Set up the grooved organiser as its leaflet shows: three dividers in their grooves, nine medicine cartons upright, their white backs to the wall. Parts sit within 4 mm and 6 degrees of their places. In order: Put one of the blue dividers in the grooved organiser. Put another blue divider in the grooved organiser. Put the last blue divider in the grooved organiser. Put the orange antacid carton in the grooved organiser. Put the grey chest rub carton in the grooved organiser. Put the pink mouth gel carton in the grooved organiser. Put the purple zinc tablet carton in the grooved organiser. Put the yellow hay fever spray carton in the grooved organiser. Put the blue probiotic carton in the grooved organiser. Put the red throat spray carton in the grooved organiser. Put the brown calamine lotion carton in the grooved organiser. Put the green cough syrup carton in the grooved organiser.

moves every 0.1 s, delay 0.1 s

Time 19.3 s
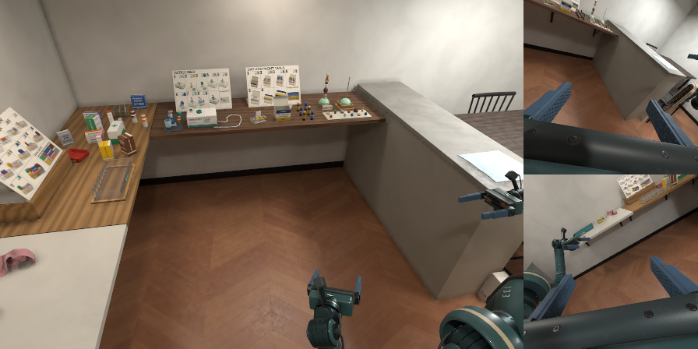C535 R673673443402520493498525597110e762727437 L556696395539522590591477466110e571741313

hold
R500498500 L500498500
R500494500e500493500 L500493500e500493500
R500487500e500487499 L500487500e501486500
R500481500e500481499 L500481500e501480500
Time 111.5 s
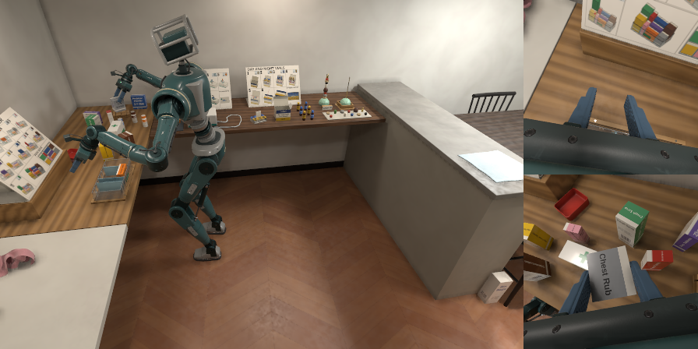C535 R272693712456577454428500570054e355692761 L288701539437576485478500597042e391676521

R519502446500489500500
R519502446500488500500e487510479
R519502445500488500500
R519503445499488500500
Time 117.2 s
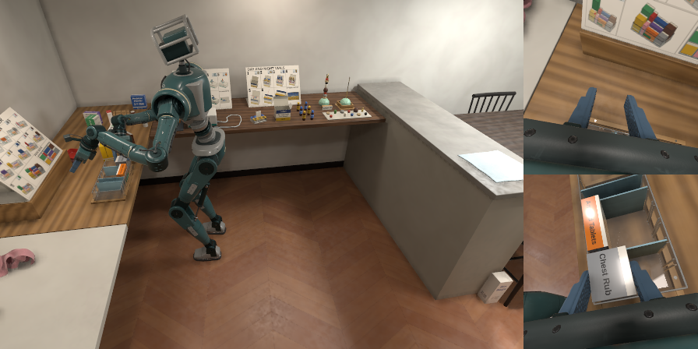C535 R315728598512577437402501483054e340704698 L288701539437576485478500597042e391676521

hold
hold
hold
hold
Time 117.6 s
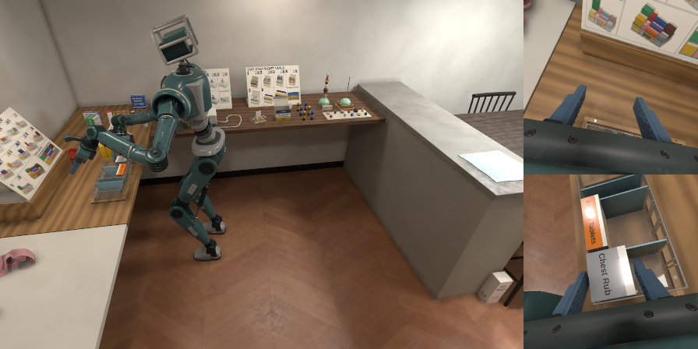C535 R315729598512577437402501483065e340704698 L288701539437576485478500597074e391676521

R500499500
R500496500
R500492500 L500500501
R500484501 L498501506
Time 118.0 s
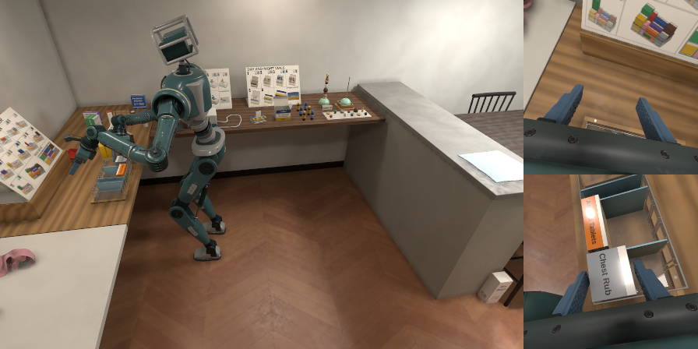C535 R315728598512577437402501483065e340704698 L288701539437576485478500597078e391676521

R499477502500501500500 L496502514
R495473505500503500500 L494503522
R492472509500505500500 L494503528
R491472513500506500500 L494504529e480493500
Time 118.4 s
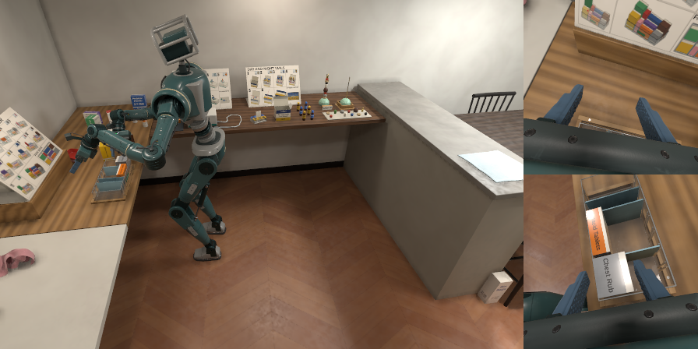C535 R314719599511577437401501485065e337701699 L287702545437576485477500597078e388671520

R485472522500509500500 L493506534501499499500e472527511
R480473531500512500500 L490508543e464543519
R475476540500514500500 L488507550
R475480545500515500500e500500530 L488506552500499499500
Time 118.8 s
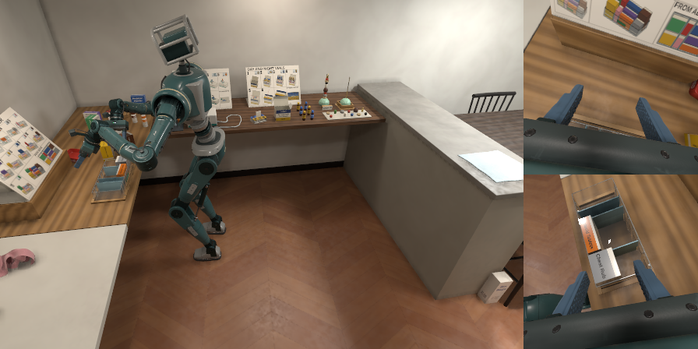C535 R308708608502577436400501497065e334698705 L284704559438577485476500597078e377678523

R476485549500517499500e503503532 L488507552
R477489551500518499500e506503535 L488507552
R479492554500518500500e508503537 L488508553501499499500e460516534
R482494555500518500500e511504537 L488507553e460501529
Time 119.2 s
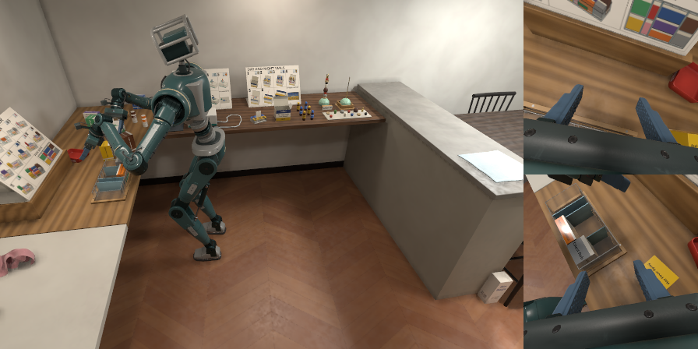C535 R298701628487577437402502522065e335699719 L279707581439578484476500597078e359693538

R485497556500519500500 L488508552e460492526
R487498556500519500500 L489508552501499499500e461488527
R491500556500519500500 L489507552e462485530
R493500556500519500500 L488507552e463482532
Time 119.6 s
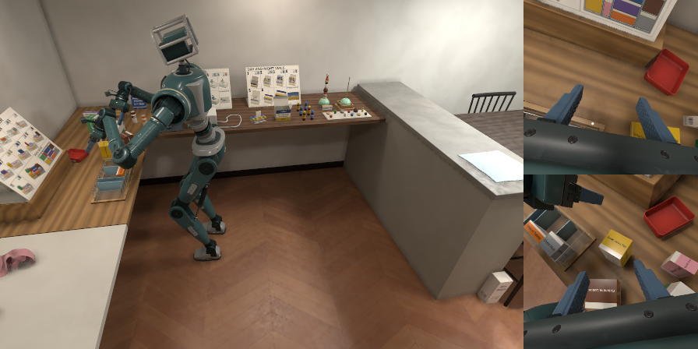C535 R291699655469577444414501550065e343701738 L273710606440579484474500596078e338689554

R496500557500519500500 L489508552501500499500e465480534
R498500558501519500500 L489508553e467477537
R501500557501519500500 L489507553501500499500e470475540
R504500557500519500500 L489507552501499499500e473474544
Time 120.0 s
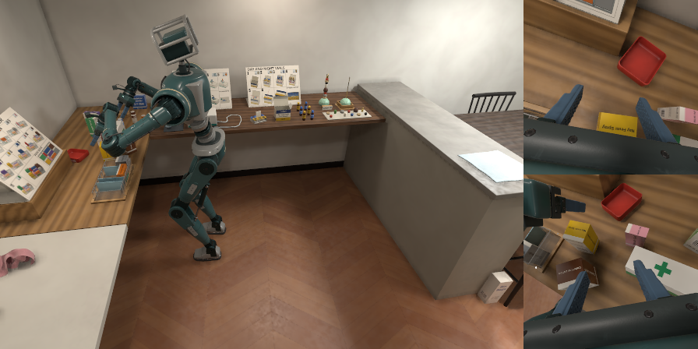C535 R289699676456577453428501570065e351701749 L269713625441579483473500596078e327683565

R506500558500519500500 L489507552e478477546
R508500558500519500500 L489507552501500499500
R510501558501518500500 L489507550
R512501557501517500500 L490507548500500499500
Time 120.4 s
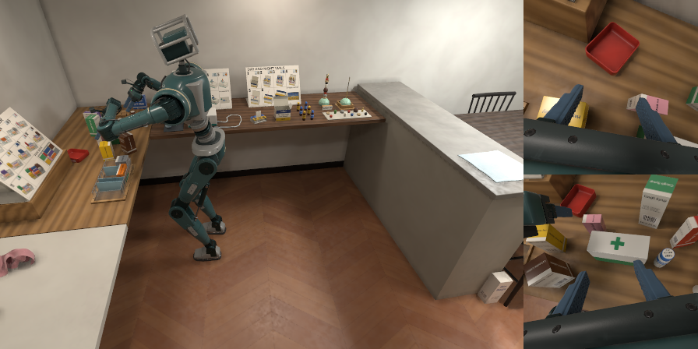C535 R292698700444576467451502587065e366699763 L264716647442580483471500596078e318674585

R515500557500517500500 L492505538500500499500
R517500556500516499500e545487521 L495504525
R517500553501515499500e544491515 L497502512501500500500
R518500551501514500500e542495507
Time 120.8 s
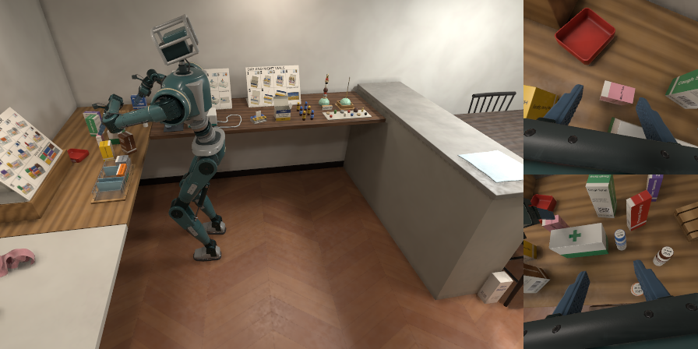C535 R298699724438577481473502596065e385693774 L261718663443581482471500596078e317674602

R515500541500510500500 L500500501
R511501527500507500500
R505501515
R502501505
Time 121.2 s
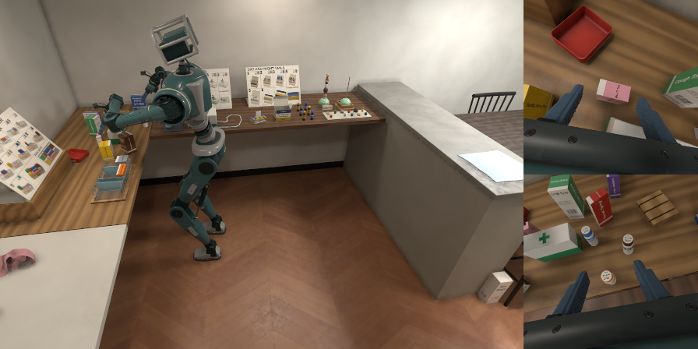C535 R304698741436576491488502599065e399693775 L261718664443581483471500596078e317674603

hold
hold
R500500500
hold
L499502500
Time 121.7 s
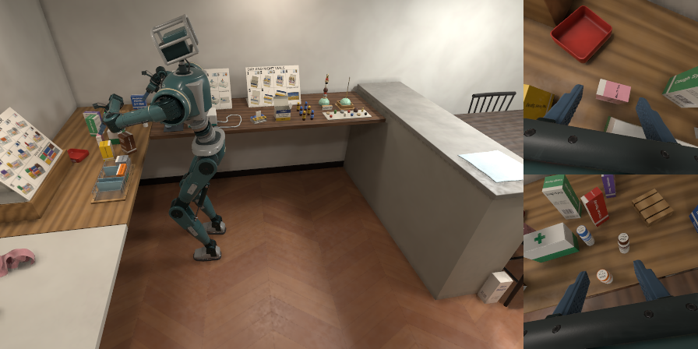C535 R305699743436576492489501599065e400693774 L261719664443581483471500596078e317674603

L497505501499501500500
L494510503499503499500
L491517502
L490521500500502500500
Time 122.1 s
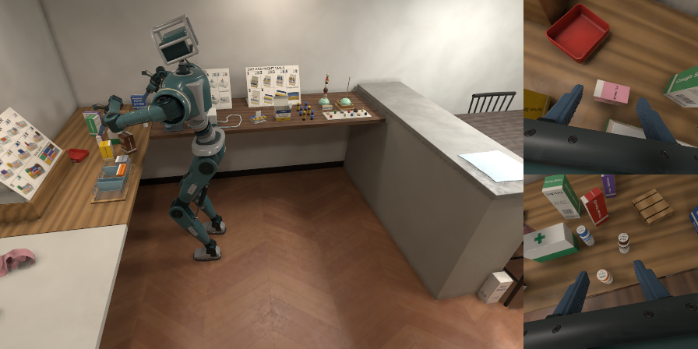C535 R305699743436577492489501599065e400693774 L259722665444581484473501596078e318674604

L491519499
L494514499
L496510499
L498506500e499497502
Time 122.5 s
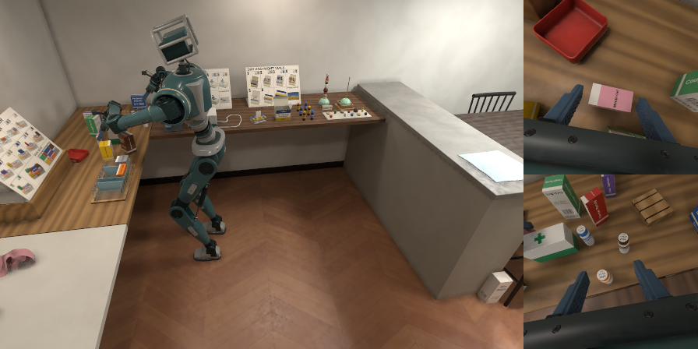C535 R305699743436577492489501599065e400693774 L256729665443581484474501597078e319677605

hold
L499500500500500500500
hold
hold
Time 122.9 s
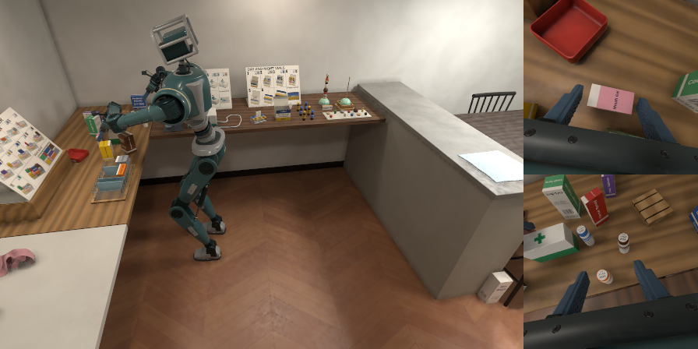C535 R305699743436576492489501599065e400693774 L255730665443581484474501597078e319676606

L501500500500500500460
L501500500500500500460
L500500499500500500460
L500500500500500500460
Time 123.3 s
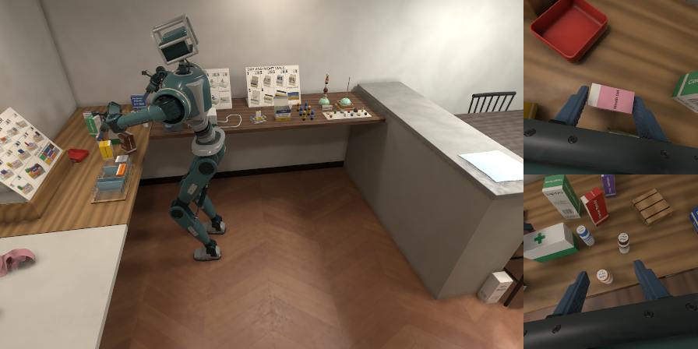C535 R305699743436577492489501599065e400693774 L255730665443581484475501597058e319676606

L500500500500500500490
L500500500500500500490
L500500500500500500490
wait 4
L500497500
L500492500
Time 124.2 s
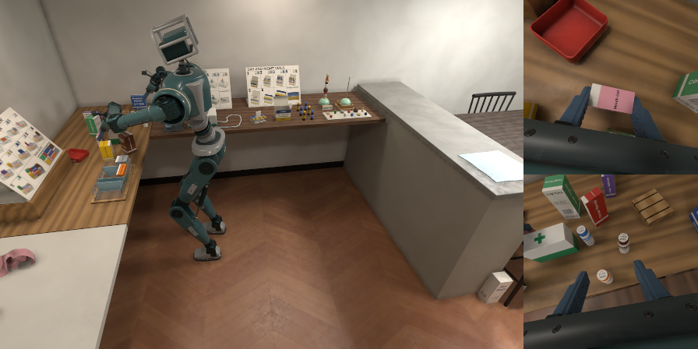C535 R305699743436577492489501599065e400693774 L255730665443581484475501597055e319676606

L500484500500501500500
L500476500500502500500
L500465499500505500500
L501456499500509500500
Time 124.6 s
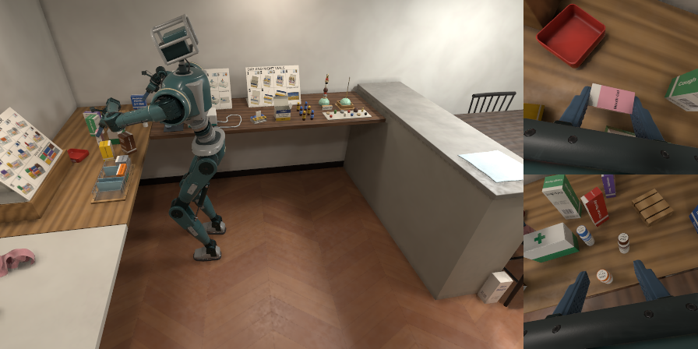C535 R305699743436577492489501599065e400693774 L255722665443581486477501597055e317674604

L502449496500512500500
L505448493500514500500
L509451485500516500500
L514458476500516500500
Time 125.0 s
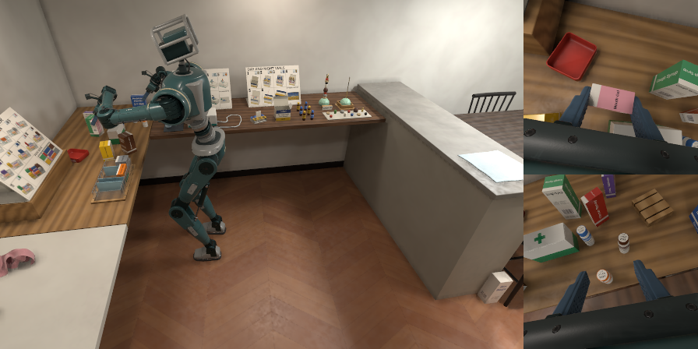C535 R305699743436576492489501599065e400693774 L257701662441581496495501600055e315665596

L518475466500514500500
L520491462499512499500
L517500469499508499500
L511501481500505500500
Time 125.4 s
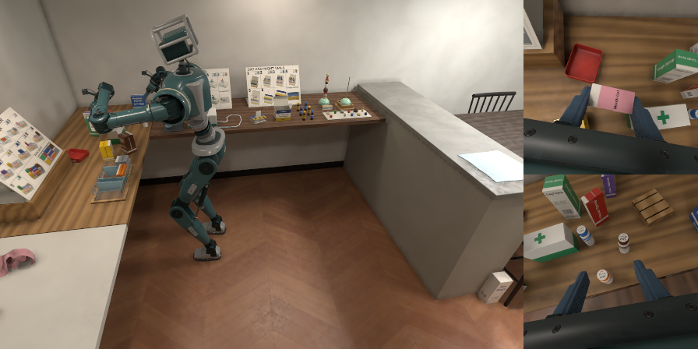C535 R305699743436576492489501599065e400693774 L264692649442581508515501599055e317660576

L506501491
hold
hold
hold
hold
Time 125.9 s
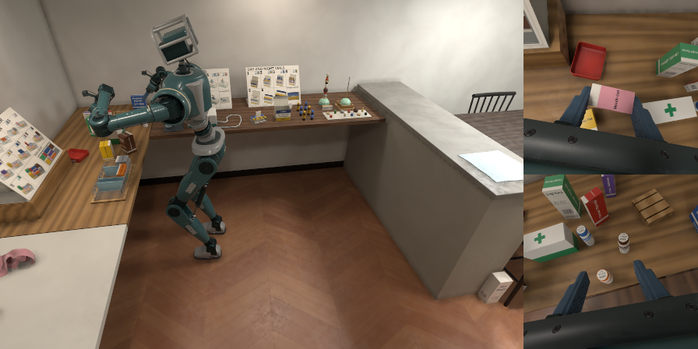C535 R305699743436577492489501599065e400693774 L267692645442581510517501598055e319661569

hold
B498503499
B495508496
L500500499 B491513493
B487518490
B483523488
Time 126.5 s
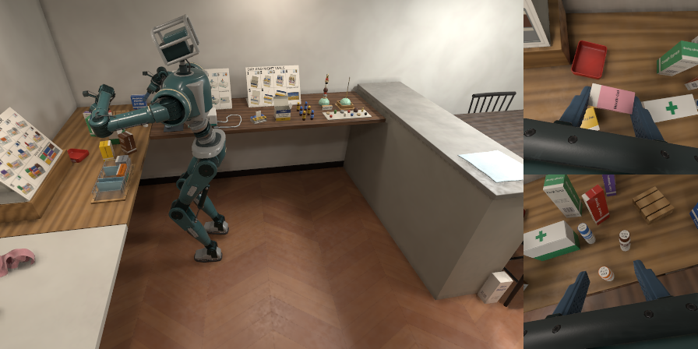C535 R308699741436577493490501600065e403693772 L268693644442581510518501598055e320661567

B480527485
B478530483
B476534481
B474536481
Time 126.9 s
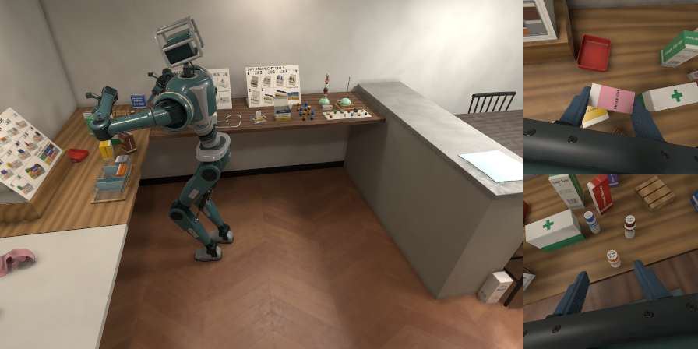C535 R319699734436576495495501600065e415693760 L275693638443581512523501597055e324661559

B473537480
B473538479
B473539479
L500500500 B473538479
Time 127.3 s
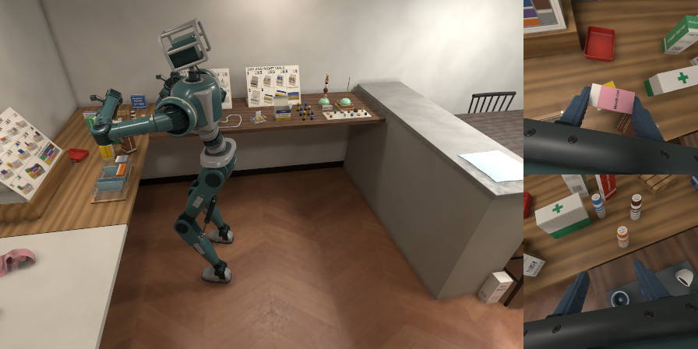C535 R334699723436576499501501600065e432693744 L285692630443581516528501596055e329661548

B474536480
B476534482
B478531484
B481527485
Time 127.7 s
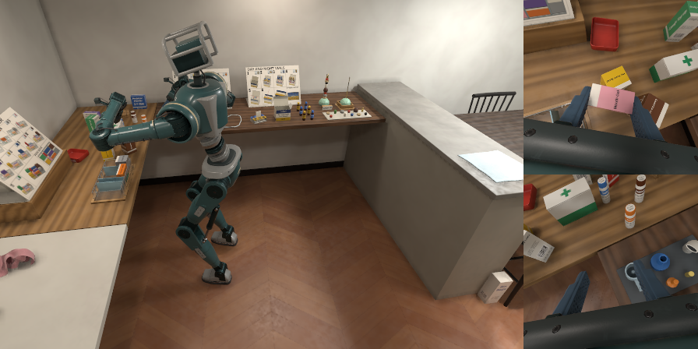C535 R349699711436576503506501600065e448693726 L295692621444581519534501594055e333661537

B484522487
B487518490
B490513493
B494508496
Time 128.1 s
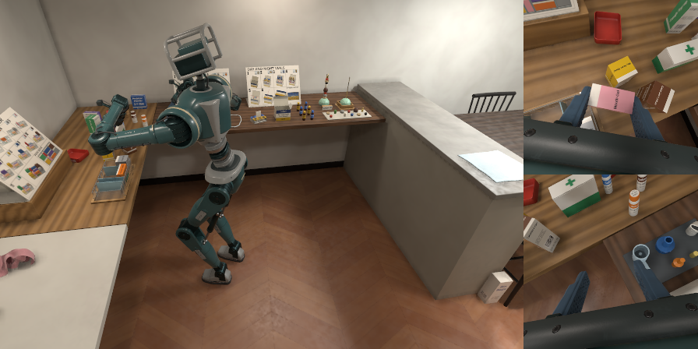C535 R358699702436576506510501599065e457693714 L300692615445581521537501593055e335661529

hold
hold
hold
hold
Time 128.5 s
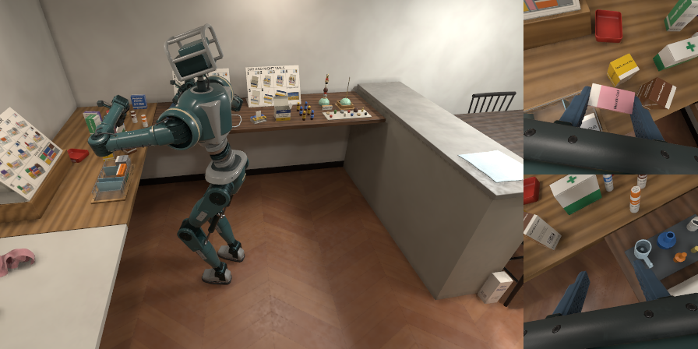C535 R360699701436577506511501599065e459693711 L301693614445581522538501592055e336661528

hold
L502501494500502500500
L505503487500505500500
L508505476500510500500
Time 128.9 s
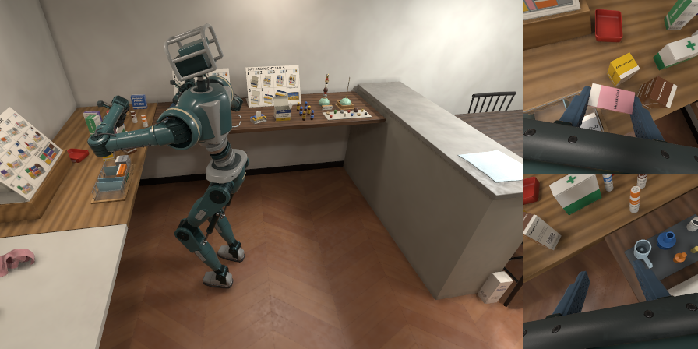C535 R359699701436577506511501599065e459693711 L302693612446581523540501592055e336661527

L511506469500514500500
L512507465500517500500
L513507466500518500500
L512506467500518500500
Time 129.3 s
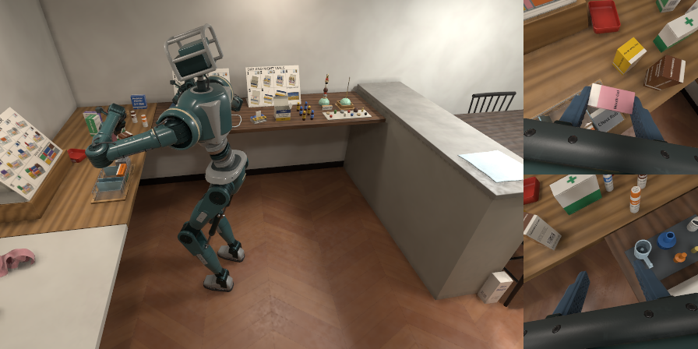C535 R360699701436576506511501599065e459693711 L306695599452581534558501581055e341663510

L512506468500518500500
L512507468500518500500
L513507469500519500500
L513507469500519499500
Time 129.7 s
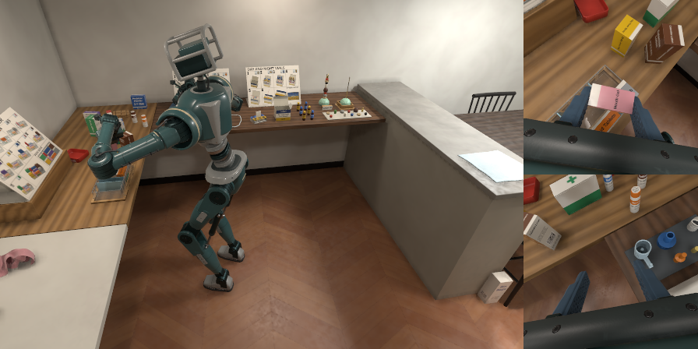C535 R360699701436576506511501599065e459693711 L311698585462581546577500563055e352663491

L512507468500518500500
L513508467500518500500
L513508465499518500500
L513510465499518500500
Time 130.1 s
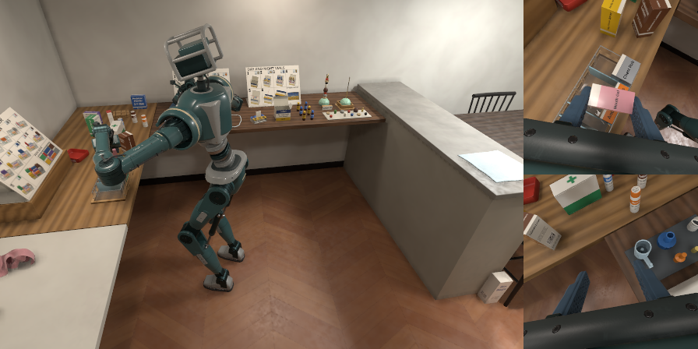C535 R360699701436576506511501599065e459693711 L317701572476581554591500541055e365661477

L512512467500517500500
L509514478500512500500
L504514490500508500500
L501510498
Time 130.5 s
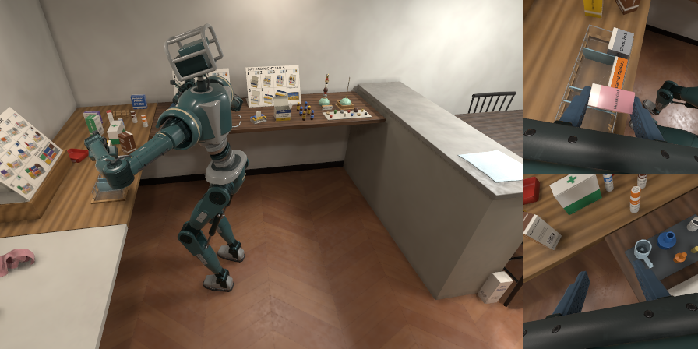C535 R360699701436576506511501599065e459693711 L321706560487580558598500521055e375658470

hold
L500500500499500500500
hold
hold
